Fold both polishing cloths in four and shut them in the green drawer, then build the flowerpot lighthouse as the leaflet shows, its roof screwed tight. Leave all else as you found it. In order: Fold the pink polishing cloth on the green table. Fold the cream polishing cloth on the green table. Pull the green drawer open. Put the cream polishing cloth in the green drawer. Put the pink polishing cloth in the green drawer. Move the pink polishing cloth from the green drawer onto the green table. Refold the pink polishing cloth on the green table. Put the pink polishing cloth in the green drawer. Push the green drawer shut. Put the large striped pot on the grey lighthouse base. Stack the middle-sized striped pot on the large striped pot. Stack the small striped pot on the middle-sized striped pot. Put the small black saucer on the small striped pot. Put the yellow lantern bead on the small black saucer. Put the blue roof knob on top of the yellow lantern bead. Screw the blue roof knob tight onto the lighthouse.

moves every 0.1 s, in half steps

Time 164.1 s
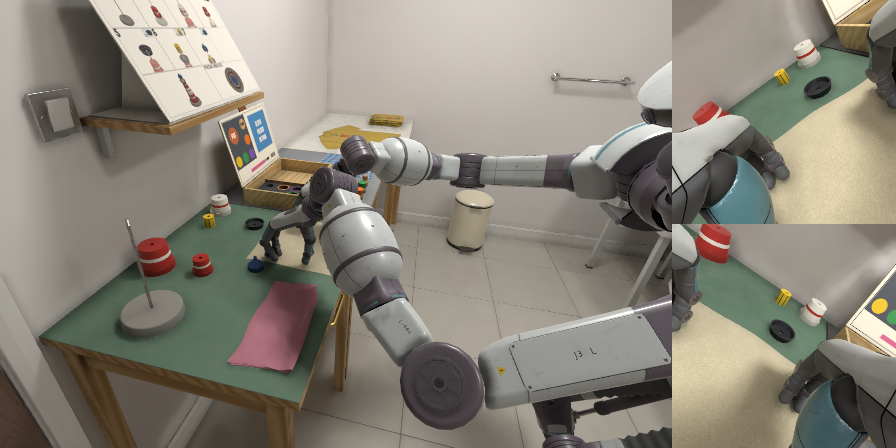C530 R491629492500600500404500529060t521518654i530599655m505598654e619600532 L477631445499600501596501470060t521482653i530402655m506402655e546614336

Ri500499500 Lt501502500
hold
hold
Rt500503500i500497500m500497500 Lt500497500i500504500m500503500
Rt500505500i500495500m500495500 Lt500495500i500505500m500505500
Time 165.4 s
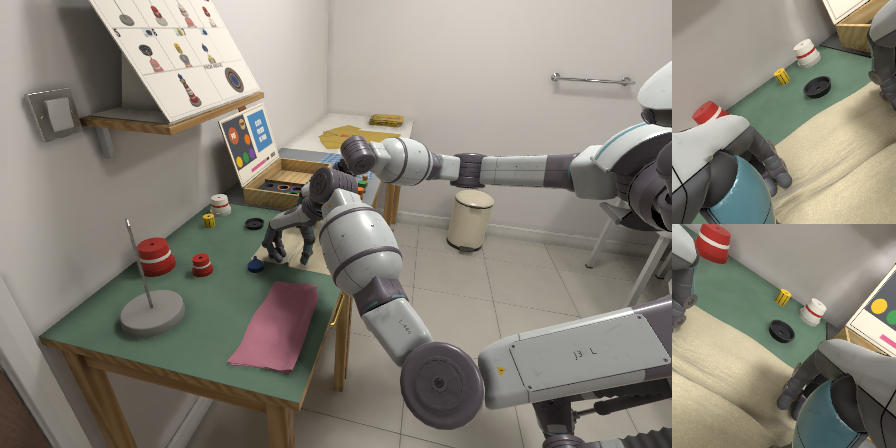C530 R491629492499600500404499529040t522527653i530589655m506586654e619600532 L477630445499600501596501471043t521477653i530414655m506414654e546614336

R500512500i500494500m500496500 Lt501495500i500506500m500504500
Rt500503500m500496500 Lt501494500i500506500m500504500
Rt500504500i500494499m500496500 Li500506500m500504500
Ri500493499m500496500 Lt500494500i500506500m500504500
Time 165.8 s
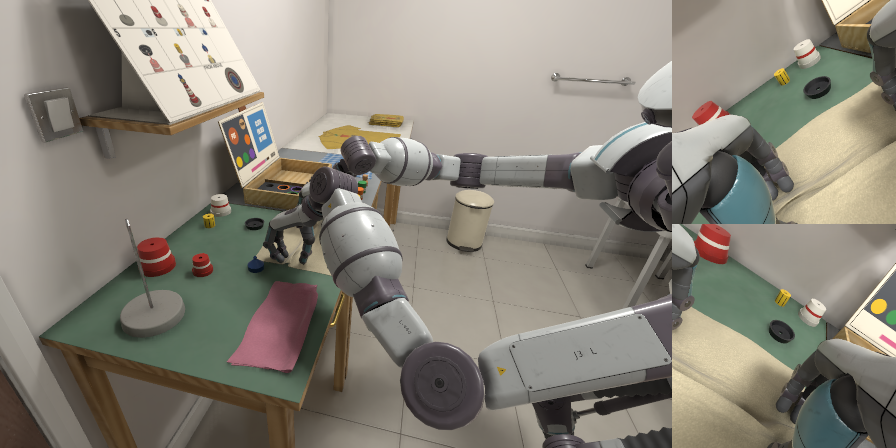C530 R491629492499600500404499529033t522530653i529585655m506582654e619600532 L477630445499600501596501471033t521474653i530421655m506419654e546614336

Rt500504500i500494500m500495500 Lt500494500i500506500m500504501
R498510500m500496500 Lt500494500i500507500m500504501
Rt500504500i500496500m500496500 Lt500493500i500507500m500505500
Rt499504500i500495500m500495500 Lt500493500i500507500m500506500
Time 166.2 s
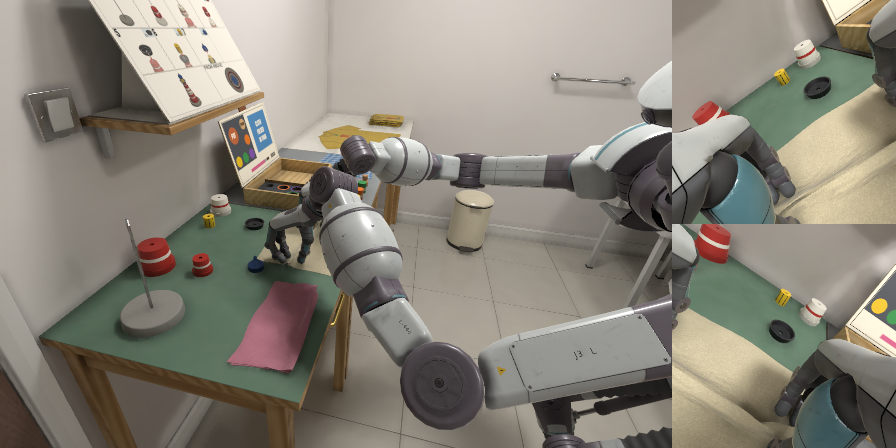C530 R491629492499600500404499529024t522534653i529580655m506577654e619600532 L477630445499600501596501471022t521468654i530428655m506424655e546614336

Rt499504500i500495500 L498512500t500493500i500507500m500506500
Rt500504500i500495500m500495500 Lt500493500i500508500m500505500
R500512500t500504500i500494500m500495500 Lt500493500i500508499m500506500
Rt500504500i500494500m500495500 Lt500492499i500507498m500506499
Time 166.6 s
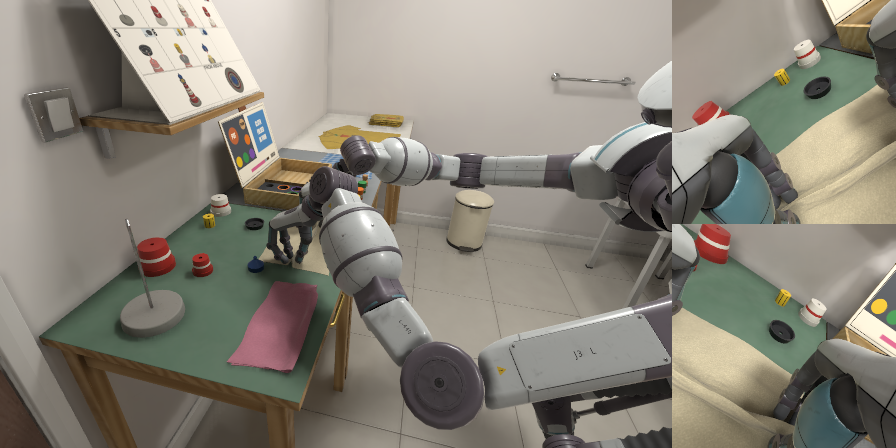C530 R491629492499600500404499529014t521538653i529574655m506571654e619600532 L477630445500600501596501471008t521463654i530436655m506431655e546614336

Rt500504500i500494500m500495500 Lt501492500m500506500
Rt500504500i500493499m500495500 Lt501491499m500505499
Rt500504500i500493499m500495500 L496510499t501492499m500505500
Rt500505500i500494500m500495500 Lt501490499i500501500
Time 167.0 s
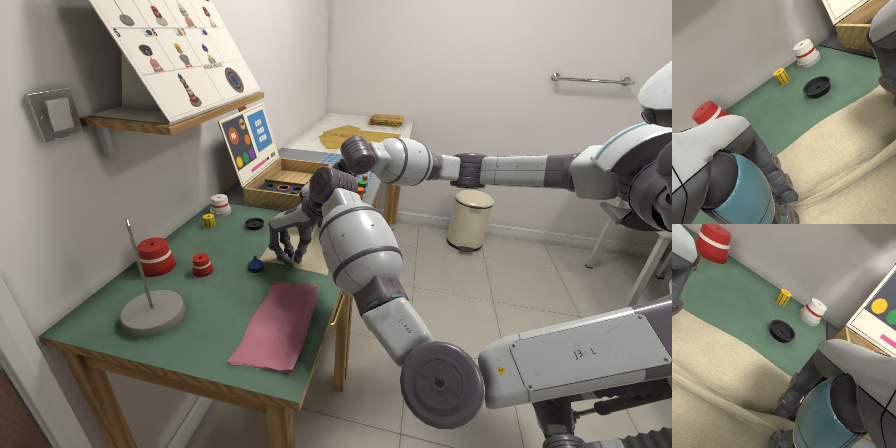C530 R491629492499600500404499529003t522542653i529567654m506565654e619600532 L477630445500600501596500470001t521459654i530438654m506437655e546614337

Rt500505500i500495500m500495500 Lt501494499i500499500m500500499
Rt500506500i501495500 L498512500t501489497i500504499m500501499
Rt500506500i501495499 Lt501484495i499508497m500504498
R499512502t500503499i500497499 Lt502483495i499510497
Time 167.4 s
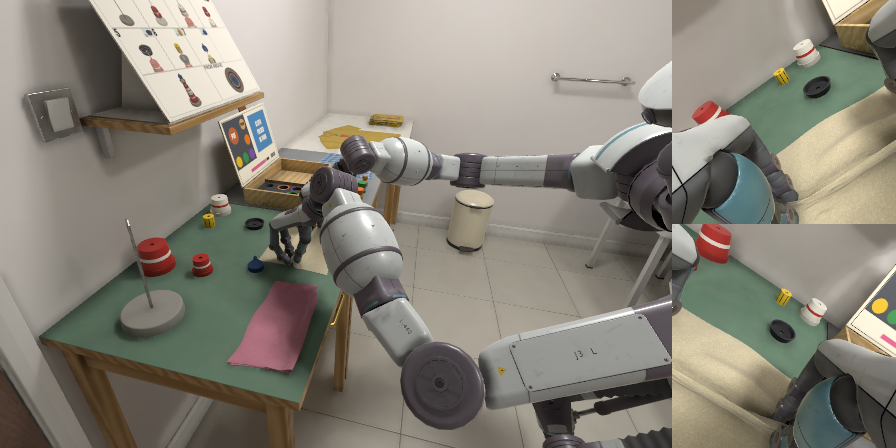C530 R491629492500600500404500529000t522545654i530564655m505562655e619600532 L477630445500600501596501470000t521457654i530437655m506437654e546614336

R499512502t500508498i499494498m501497499 L496510501m500505498
Rt501513496i499491497m501495498
R499510502t501516495i499489496 L496512501
hold
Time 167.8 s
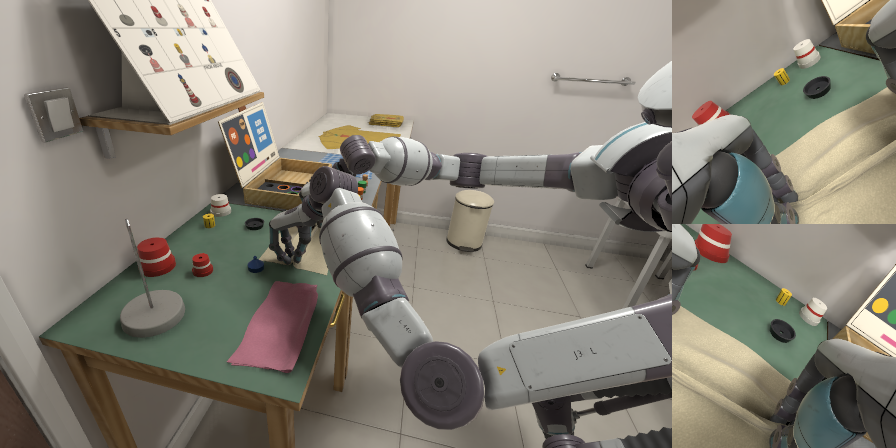C530 R491629492500600500404500529000t522545654i530563655m506560655e619600532 L477630445500600501596501470000t521457654i530438655m505438654e546614337

Rm500496498 Lt502482495
hold
Li500509496
hold
Lm501505498
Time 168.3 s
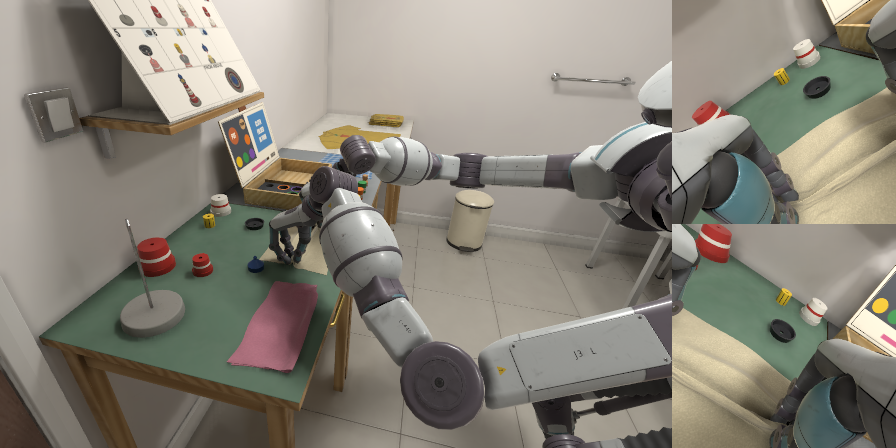C530 R491629492500600500404500529000t522545654i529563655m506560655e619600532 L477630445500600501596501470000t521457654i531437655m505438654e546614337

hold
hold
R498502500 L496502501
R496490501 L496492501
R494476501 L495478503
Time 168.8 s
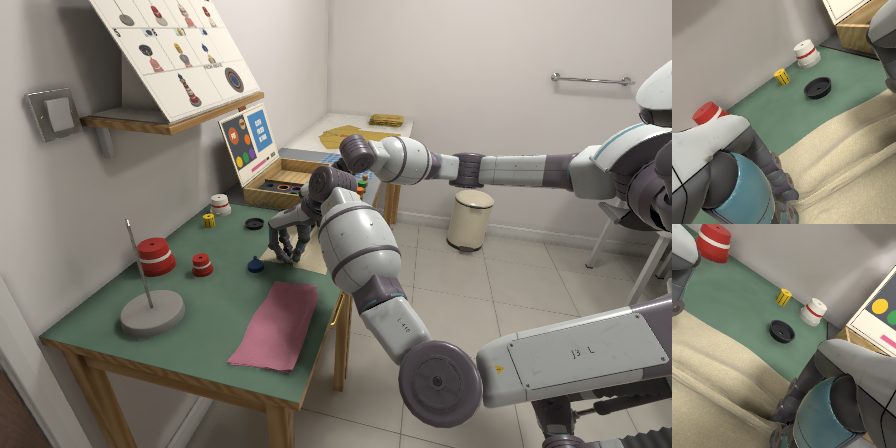C530 R491627492500600500404500529000t521545654i529563655m506560654e618600532 L476629445500600501596500471000t521456654i531437655m506438655e545613337

R492464502 L493464504498500500500
R488456501 L489454505
R481452505 L481450507
R469448508 L471448509
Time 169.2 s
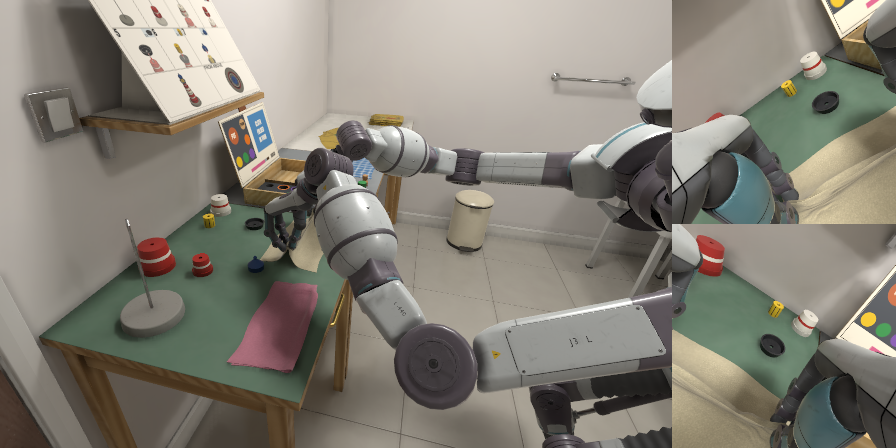C530 R487618493500600500404500529000t521545654i529563655m506560654e615596531 L473619446500600500596500471000t521456654i531437655m506438655e543608340

R461446510 L462446512
R458444513e465466484 L460446514e485450529
R460446512e465464484 L460446512
R466454511500500502500e472472487 L468452510
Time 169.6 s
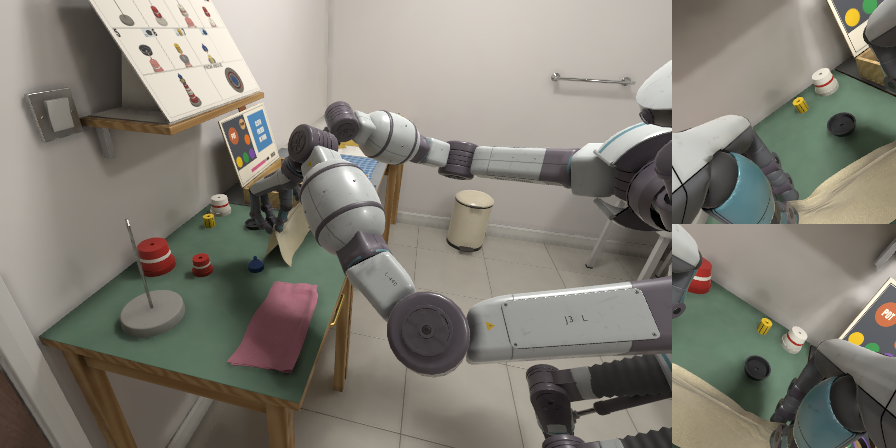C530 R479606496501600500404501529000t521545654i529563655m506560654e607589527 L465608449500600500596500471000t521456654i531437655m506438655e540598346

R475466506 L475466508
R487482505 L486482503
hold
L500500500
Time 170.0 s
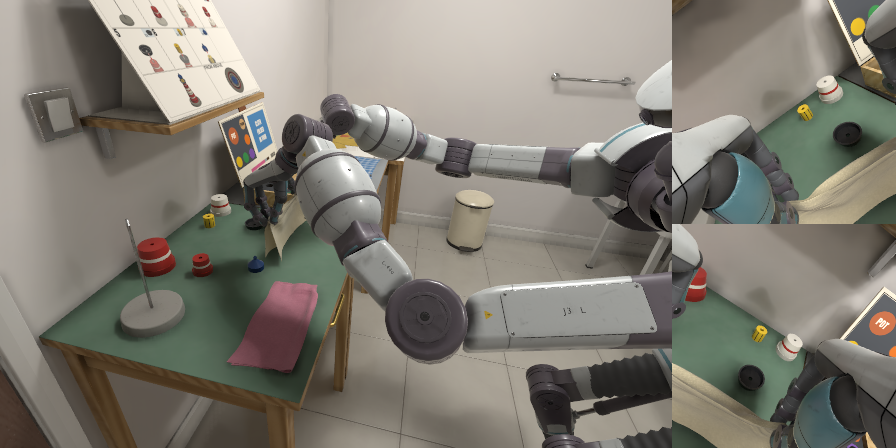C530 R476603496500600500404500529000t521545654i529563655m506560654e604587526 L462604450500600500596500470000t521456654i531437655m506438655e539594349

R500500498
hold
L500502500
hold
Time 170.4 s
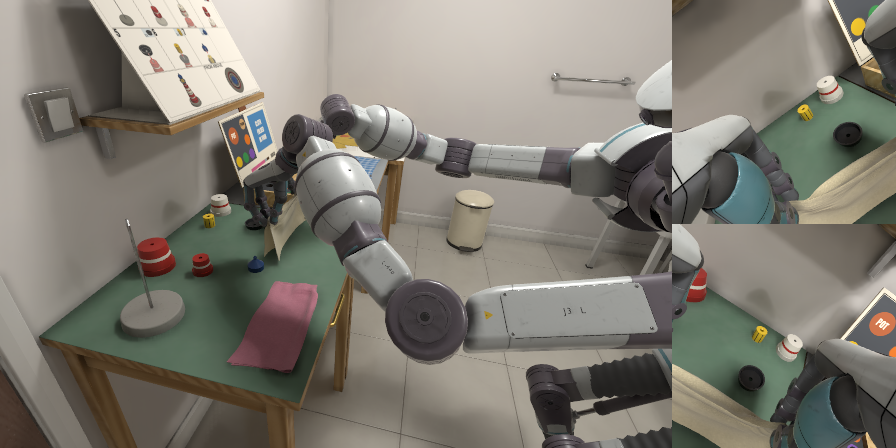C530 R476603496500600500404500529000t521545654i529563655m506560654e604587526 L462605450500600500596500471000t521456654i531437655m506438655e539594349

hold
hold
hold
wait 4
R519512495502500508500 L519512493502498508500
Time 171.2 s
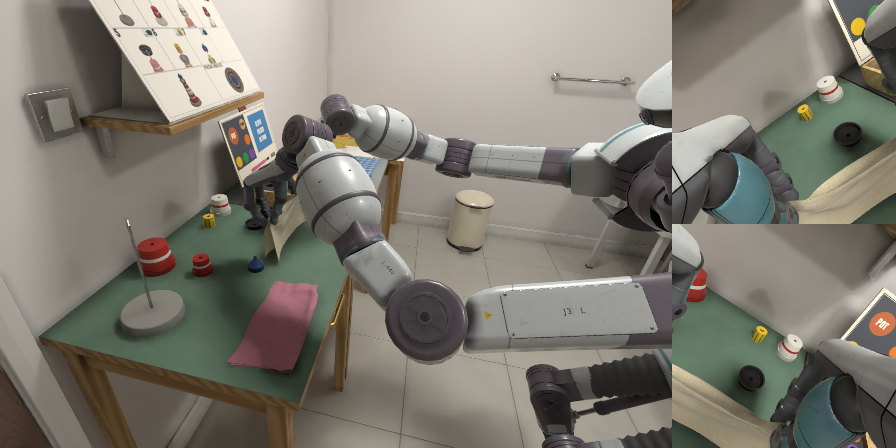C530 R476603496499600500404499529000t521545654i529563655m506560654e604587526 L462605449499600500596501471000t521456654i531437655m506438655e539594349

R543526489504500517500 L542524485504498517500
R560538485507500521500 L559536479507500521500
R565538481507498521500 L565538479507500521500
R565544479504498517500e577532536 L565546479504500517500e521558439
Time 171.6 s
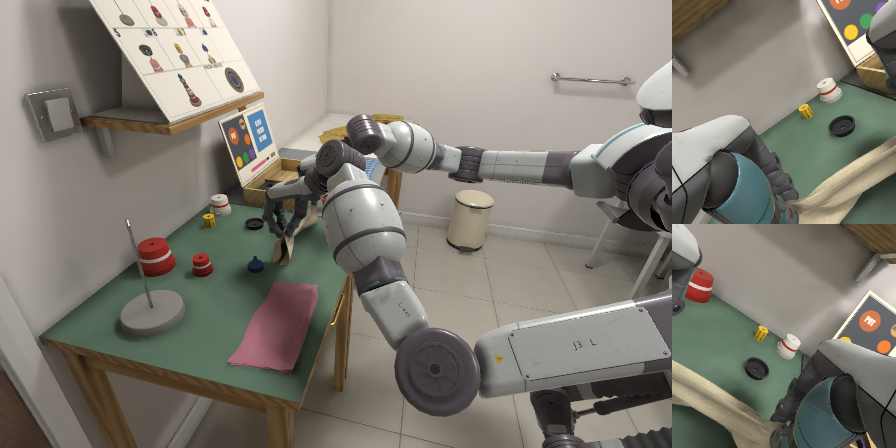C530 R488610493484598506406483528000t521545654i529563655m506560654e618595533 L474612445483598505594517472000t521456654i531437655m506438655e543607337

R563548480504500516500e572528531 L563548482504500516500e523550445
R563548482503500514500e569526528 L562548482503500514500e524550450
R565548481503500514500e568526524 L563548480503500514500e527550454
R565544481503500514500e568524522 L563544480503500514500e528546456
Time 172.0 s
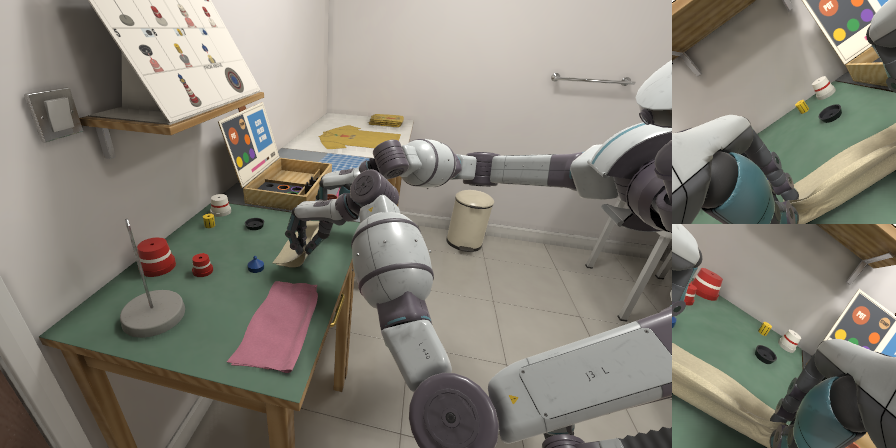C530 R501620489472596509408471528000t521545654i529563655m506560654e633601540 L487622441472596508592529473000t521456654i531437655m506438655e548618326

R565540479503500514500e565520519 L563542482503500514500e528544458
R555534482503500512500 L556536484503500512500e526538464
R544528487502500510500 L546528486502500510500t501484495i498510496e522528472
R525516494t501508497i500497498m500503499 L525516492t501490497i499503499m500499499
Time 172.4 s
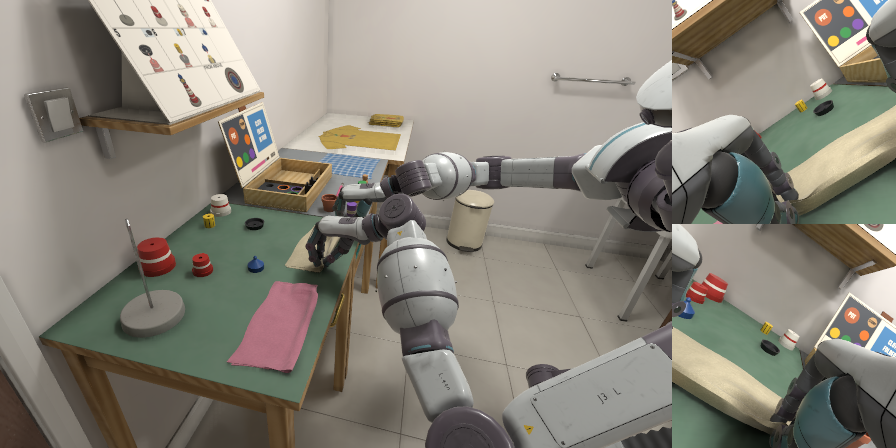C530 R512627486464593511411462527000t521545654i529563655m506560654e646605543 L498628438464593510589538473000t521456654i530436655m506438655e554626317

Rt500496499i500510500m500516501 Lt500502498i499488501m500488500
Rt500488500i500517501m500520501 Lt500511499i500483501m500485500
Rt500485500i500518500m500515500 Lt500513499i500481499m500480500
R500500500t500489501m500511500 Lm500488500
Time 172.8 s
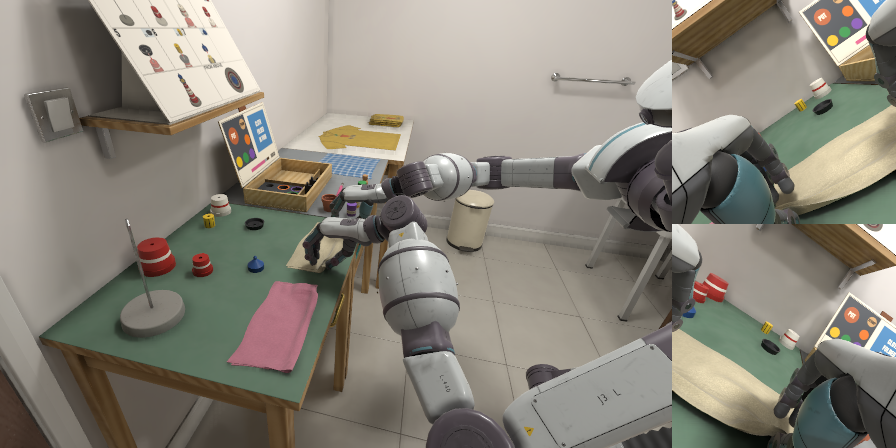C530 R512627485464593511411463527023t521536653i530580655m506578654e646605543 L498628438464593510589538473023t521463652i530419655m505420655e554626317

Rt500494500 Lt500507501i500495499
Rt500496500m500504500 Lt500505501
hold
Lt500505501
Rt500496501
Lt500505501
hold
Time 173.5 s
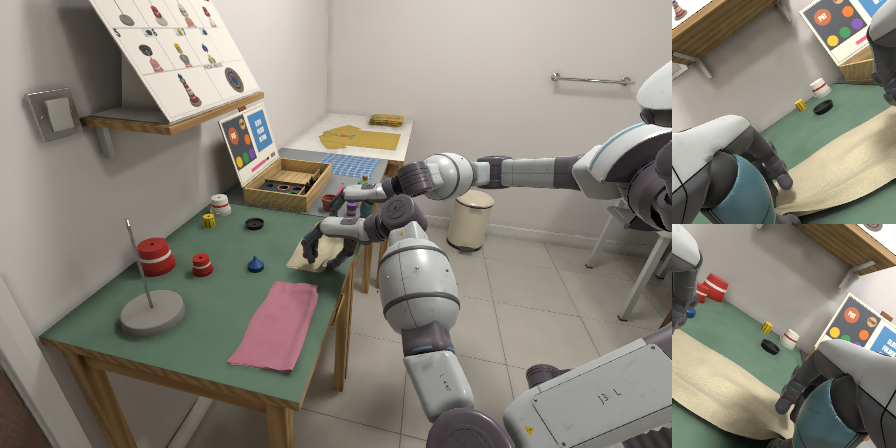C530 R512626485464593511411463527029t521533653i530583655m506583654e646605543 L498628438464593510589537473029t521466653i530417654m505417655e554626317

Rt500496501 Lt500505501
hold
R502500500 L502500500
R508480498499498496500 L509478496499500496500t500506501
R512460497500494492500t500494501i500502500m500502500 L520458489
R507456496501482489500t500495500i500505500m500505500 L542456479502500508500t500499500
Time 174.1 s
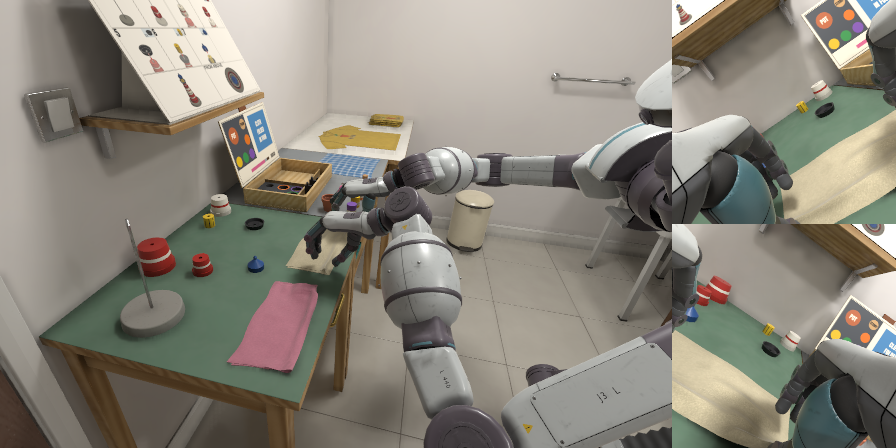C530 R514621485468594510409466524035t521529654i530584655m506584654e646602544 L501622437465593510589537473034t521472654i530417654m505417655e553625318

R500468494501470487500t500494500i500508500m500509500 L562476470505498521500t500497500e515512461
R494482493501466489500t500492499i500510499m500511500 L568500466508496531500t500496500e526526450
R492488494502464491500t500492500i500509500m500510500 L564514467511496534500e536536447
R490494494504464491500m500506500 L560524470511496534500e541540450
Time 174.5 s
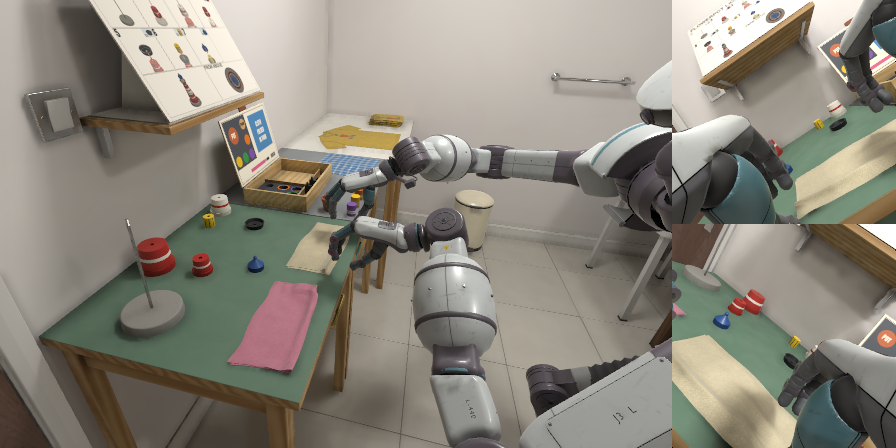C530 R513617483473596504404473499055t521520653i530595655m506596654e646596546 L515622430445582515579557478031t521468654i530417654m505417655e558630308

R490496494502464491500t500497500i500503500 L559524471509496537500
R488498493502464493500 L551528473509498537500
R488498493502464493500 L544534476509498537500
R488498493502464493500 L536540478509498537500e545532459
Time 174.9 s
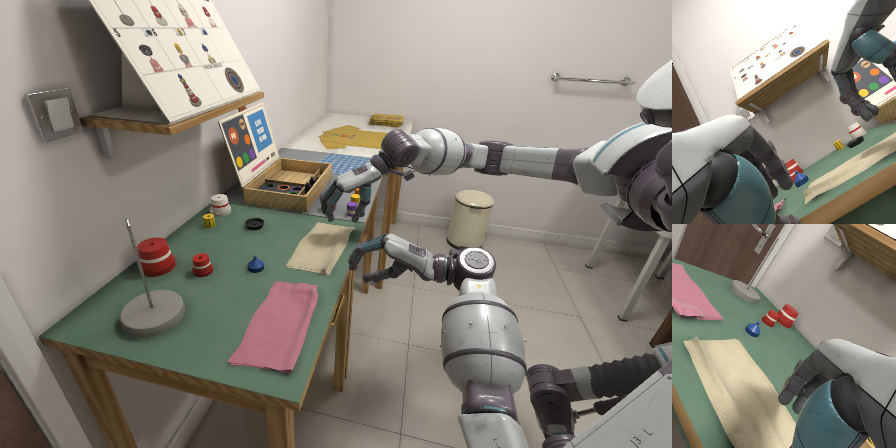C530 R511617481478598501406479472058t521519653i530597654m506597654e644593547 L524627425425563519561577485030t521467654i530417654m505417655e568638299

R488500493502464491500 L530544480510498539500e542526462
R486500493502464491500 L524548481510498539500e539524467
R486500493504464493500 L521550484510500539500e537524474
R488500493504464493500 L519552485507500537500e532520479
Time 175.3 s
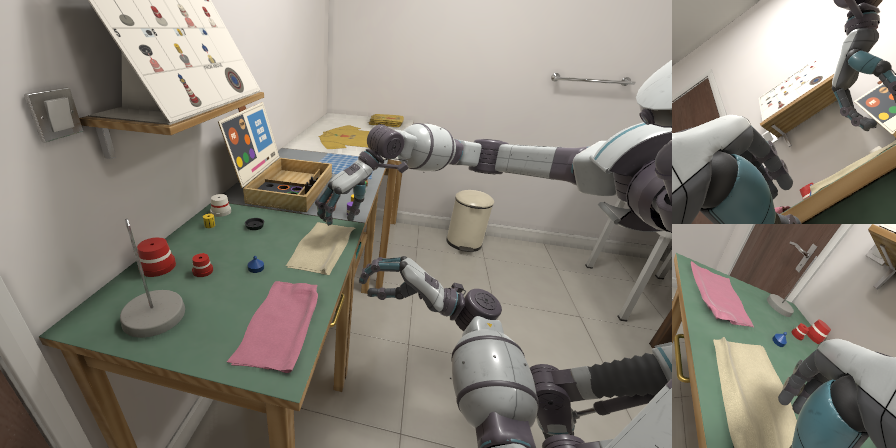C530 R509617480484599499416486448058t521519653i530597654m506597654e639591545 L529635421410538522537592491030t521467654i530417654m505417655e576643292

R488500493502464493500 L517554485507500537500e528518487
R487500491502464493500 L514552488510500539500e524518496
R487500491504464493500 L508556490509500537500e518518506
R485500491504464493500 L498556492509500537500e510516516
